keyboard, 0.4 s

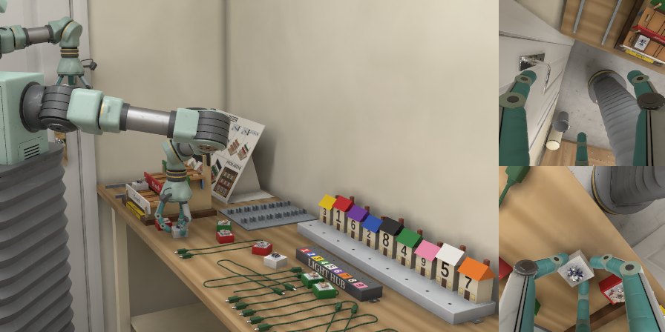R -214 648 1834, -3 100 -1, -68 -1 73, 40, tips 0 -31 146, 19 11 144, -25 18 146. L -603 326 2217, 0 100 0, 97 0 -24, 142, tips 0 82 147, 71 -41 147, -71 -41 147. Base. Camera 666, 0 24 97, 100 -1 0

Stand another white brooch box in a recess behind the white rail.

R> r54 x15
